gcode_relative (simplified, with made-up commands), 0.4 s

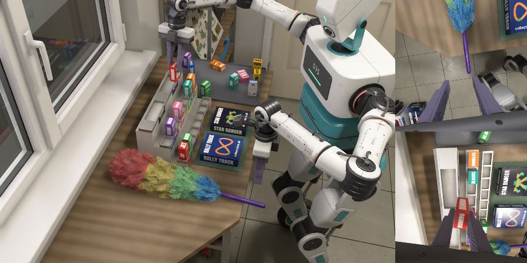R 575 -322 268, 11 16 -98, -81 59 0, 27. L 397 222 197, 0 0 -100, -45 -89 0, 50. Base. Camera 784 1121 1255, -15 -72 -67, -98 21 -1

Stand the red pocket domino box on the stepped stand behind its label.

T1 G91 G1 X23.3 Y100.9 Z-8.6 A0.1 B0.0 C6.8 S24.7
